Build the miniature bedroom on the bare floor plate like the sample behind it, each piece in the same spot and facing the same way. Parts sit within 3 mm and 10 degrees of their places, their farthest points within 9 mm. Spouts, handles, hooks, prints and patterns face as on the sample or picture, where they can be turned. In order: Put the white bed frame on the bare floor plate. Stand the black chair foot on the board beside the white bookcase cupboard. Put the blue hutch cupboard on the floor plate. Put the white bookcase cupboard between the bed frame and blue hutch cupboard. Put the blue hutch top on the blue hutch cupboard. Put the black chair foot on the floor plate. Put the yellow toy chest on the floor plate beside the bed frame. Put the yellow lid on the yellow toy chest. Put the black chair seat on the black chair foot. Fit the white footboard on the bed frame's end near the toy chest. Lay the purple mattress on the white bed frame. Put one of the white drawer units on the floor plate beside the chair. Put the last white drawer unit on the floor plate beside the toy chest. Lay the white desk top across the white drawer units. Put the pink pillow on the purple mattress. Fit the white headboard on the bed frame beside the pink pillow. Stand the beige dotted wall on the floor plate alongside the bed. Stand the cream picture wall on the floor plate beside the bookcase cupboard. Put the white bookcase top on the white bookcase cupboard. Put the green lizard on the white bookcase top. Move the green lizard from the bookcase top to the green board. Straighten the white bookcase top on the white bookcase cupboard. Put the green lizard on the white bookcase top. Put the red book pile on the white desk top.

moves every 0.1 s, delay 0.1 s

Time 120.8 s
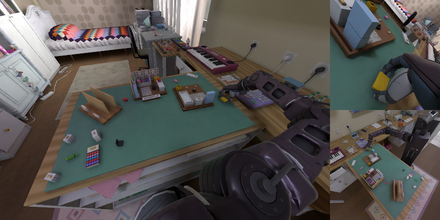C546 R591606376500600500449500586035t513515604i520563605m505563605r492534552l482533548e597557288 E462546

Rr500500498l500500498
R496499497
Rr500500498l500500498
hold
R495494497
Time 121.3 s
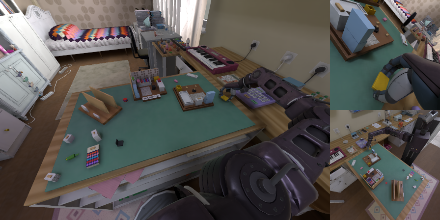C546 R591604376500600500449500586035t513515604i520562606m505562605r492533550l482533545e597556288 E462546

R494482498500501500500r500501498l500501499
R488472501500502500500
R479466504500503500500
R468468509500504500500
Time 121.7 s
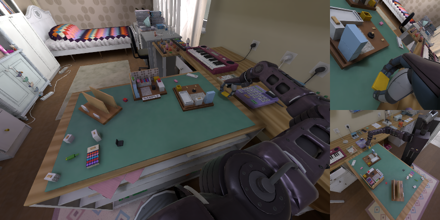C546 R588595377501600501451500587035t513515604i520562606m505562605r492534548l482534544e597555288 E462546

R459477513499505499500m499493498r500501499l500501499
R453487516499505499500
R450495517500505500500
R450500517501506500500
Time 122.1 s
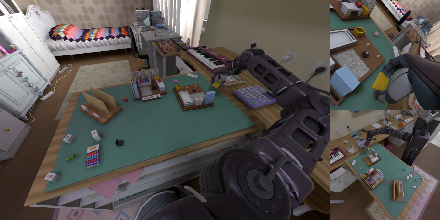C546 R571586384501600500458500591035t513515604i520562606m505562605r492535547l482535543e594552295 E462546

R451503516501506499500
R449504517500506499500
R449504517500506500500
R450505516500506500500
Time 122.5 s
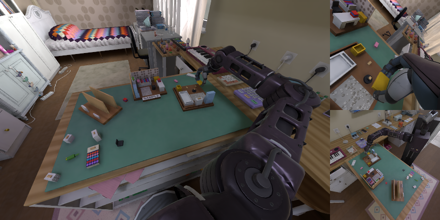C546 R551587392502600501466500594035t513515604i520562606m505562605r492535547l482535543e586551306 E462546

R451505515501506499500
R453508515501505499500
R457512514500505500500
R468517509500504500500
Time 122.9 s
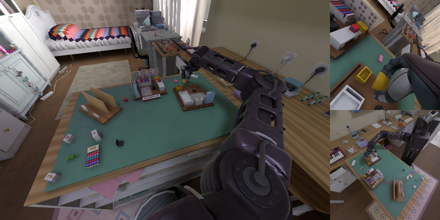C546 R531589400503600502474499597035t513515604i520562606m505562605r492535547l482535543e574550318 E462546

R482522504
R493518499
R498509497
R499502497500500500500
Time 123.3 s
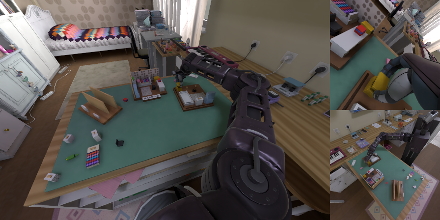C546 R525597402503600501477499597035t513515604i520562606m505562605r492535547l482535543e567552322 E462546

hold
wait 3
R499500496
Re502498500
R499500496
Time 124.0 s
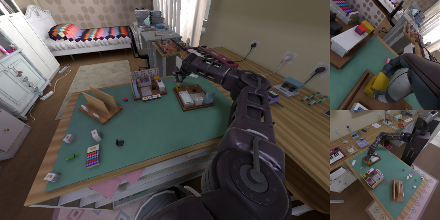C546 R525597402503600502477499597035t513515604i520562606m505562605r492535547l482535543e567552322 E462546

hold
hold
R499503498
R499506498
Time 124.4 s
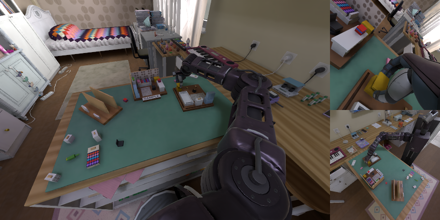C546 R525597402503600502477499597035t513515604i520562606m505562605r492535547l482535543e568551322 E462546

R498506497
R498504497
R498503497500499500500
R499503497
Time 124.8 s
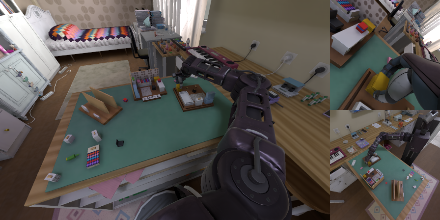C546 R525599402503600502477499597035t513515604i520562606m505562605r492535547l482535543e568552322 E462546

R499503497
Rt500514498i500493499r499501500
hold
hold
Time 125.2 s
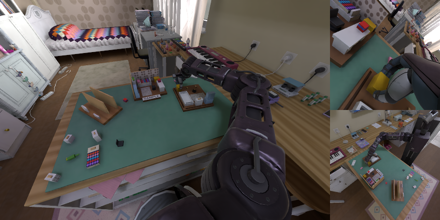C546 R525600402503600502476499597035t513515605i520562606m505562605r491536547l482535543e568552322 E462546

R499502497t501524493i499488497m500488496
Rt503537486i498481495m500482493r500500501
Rt504540483i498479493m500480491
Rt504540482i497478493m499478491r500501500
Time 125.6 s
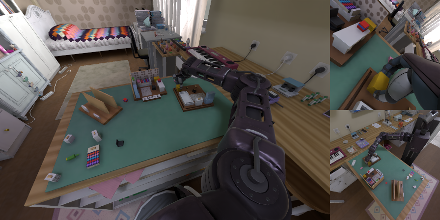C546 R525600402503600502476499597033t512516604i521562605m505562605r491536547l482535543e568552322 E462546

R498503497499500500500m499478491
R498505497r500500499
R499506497499499500500
R499507497
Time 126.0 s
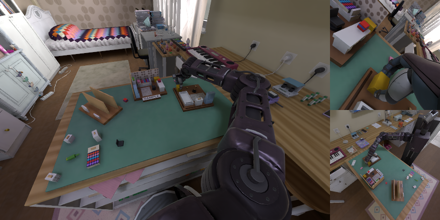C546 R525601402502600501477499597033t511517604i520562605m505562605r491536547l482535543e567552323 E462546

R499507497
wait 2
R499505497t502522495i499488498m500488497
R499503497t500501500i500499500m500499500
R499503497t500498500i500502500m500502500
R499502497t500496500i500504500m500504500
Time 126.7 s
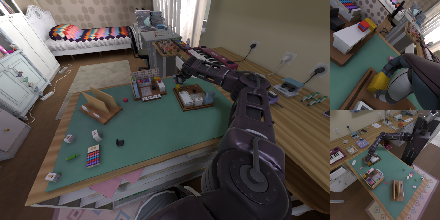C546 R525601402502600501476499597034t512515604i520562606m505562605r491536547l482535543e568552323 E462546

R499501497t500491499i500509500m500509500r500500501l500500501
R498498497t501492500i500509500m500509500r500498503l501498502
R498492497t501496500i500503500m500503500r500498505l501498504
R498488497t501501501m500499500r500499503l500499503
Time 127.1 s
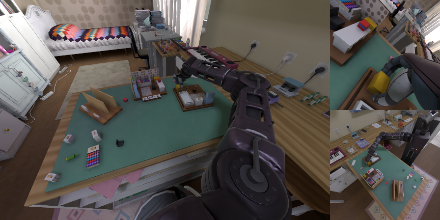C546 R525600402502600501476500597050t512508604i520571606m505571605r491535548l482534544e568552322 E462546

R498491497t500502500i500497500r500500502l500500502
Rt500502500r500500502l500500503
Rl500500502
R499501497r500500502
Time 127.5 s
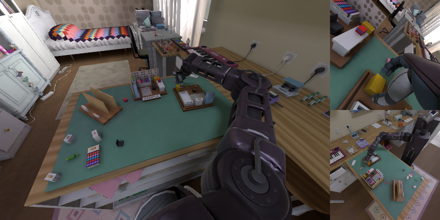C546 R525597402503600501476500597048t512509604i520569606m505570605r491534552l482533548e568551322 E462546

R499500497r500500502l501500501
R499494497l501500501
R498488497
R498486497r500500501l500500501
R498487497
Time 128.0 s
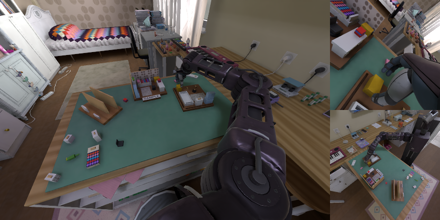C546 R525594401502600501476500597048t512509604i520569606m505570605r491534555l482533549e568551322 E462546

R499492498
hold
hold
hold
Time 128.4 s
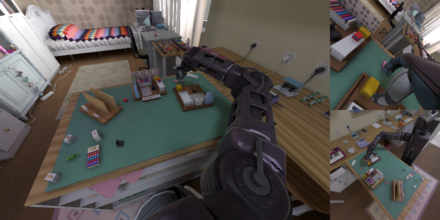C546 R525591402502600501476500597048t512509604i520569606m505570605r491534555l482533550e567550322 E462546

B500502500
B500510500
B501522500
R496499495500500500500 B501533500
B501543500
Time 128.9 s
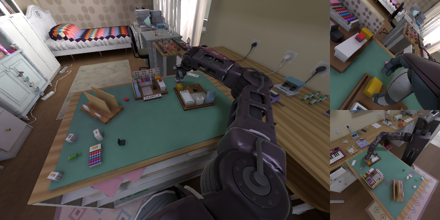C546 R525591401502600501476500597048t512509604i520569606m505570605r491534555l482533550e566550322 E462546

B502552501
B502562504
B501566504
R497505505 B502567501
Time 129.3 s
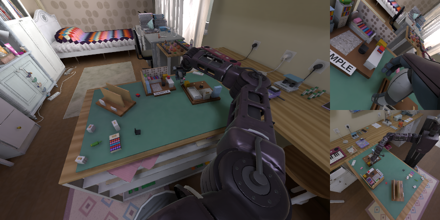C545 R524590404502600501476499597048t512509604i520569606m505570605r491534555l482533550e565551328 E462546

B503565498
B503565498
R508501499 B502559499
B502553499
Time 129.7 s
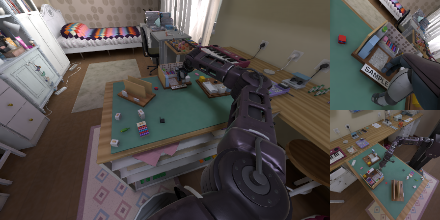C545 R529591404503600501476500597048t512509604i520569606m505570605r491534555l482533550e572551326 E462546

B502546499
B501539500
B501530500
B500519500
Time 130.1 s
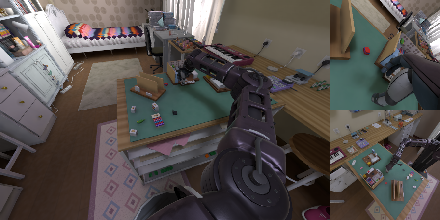C545 R530591405502600500476500597048t512509604i520569606m505570605r491534555l482533550e572552326 E462546

hold
hold
hold
hold
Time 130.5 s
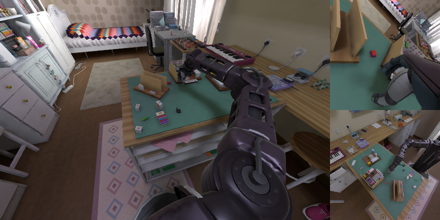C545 R529591405502600500476500597048t512509604i520569606m505570605r491534555l482533550e572552326 E462546

hold
hold
hold
hold
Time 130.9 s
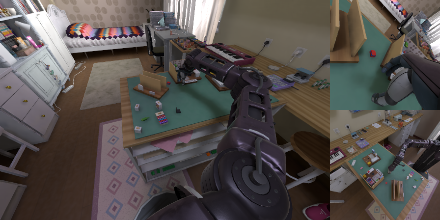C545 R529591404502600500476500597048t512509604i520569606m505570605r491534555l482533550e571551326 E462546

R498500487500501500500t500504500i500498500m500498500
R496500474500502500500t501516498i500493499m500492498r500500498l500500498
R494500464500503500500t500507500i500497500m500497500r500499500l501500500
R493501458500503501500t501518497i499490499m500491498r500500498l501500498
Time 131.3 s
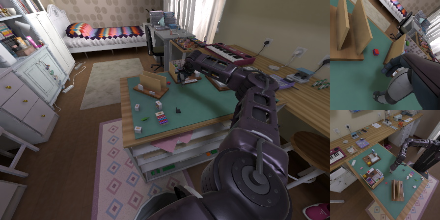C545 R528591395502600501479500598032t513519604i520564605m505564604r492534554l482533549e577552322 E462546

R493501454500503501500t500494501i500501500m500501501r500500501l500500501
R492501451499503501500l500500501
R492502451499504501500m500504501
R492503451499504500500
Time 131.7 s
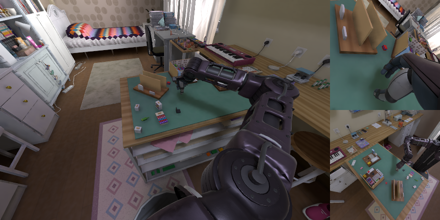C545 R525591378501600501483499598036t513516604i520564605m505565605r492534555l482533550e583552317 E462546

R493507454499503500500
R494511461499502500500t500499500i500501500
R496517475499502500500
R497520488
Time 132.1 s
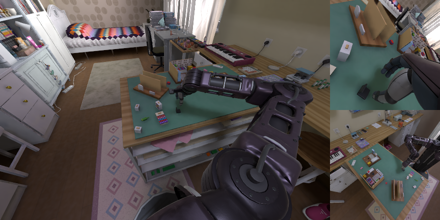C545 R522594361500600501487499599039t513513605i520565605m505566605r492534555l482533550e588552312 E462546

R498514496
hold
hold
hold
hold
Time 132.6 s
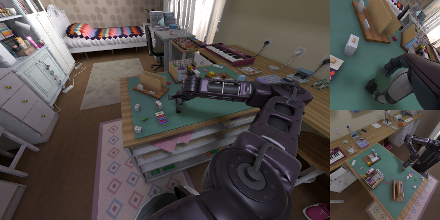C545 R522599359500600500488500599040t513513605i520566605m505566605r492534555l482533550e588553312 E462546

hold
R500501501
hold
R499501501
R499501500
hold
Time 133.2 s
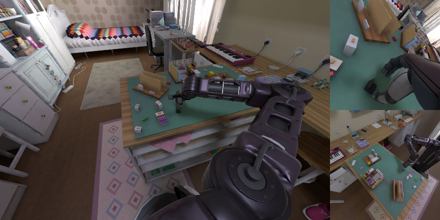C545 R522599359500600500488500599040t513513605i520566605m505566605r492534555l482533550e588553312 E462546

R500502499
R499509499502500501500
R499516498503500501500
R499519499503500500500
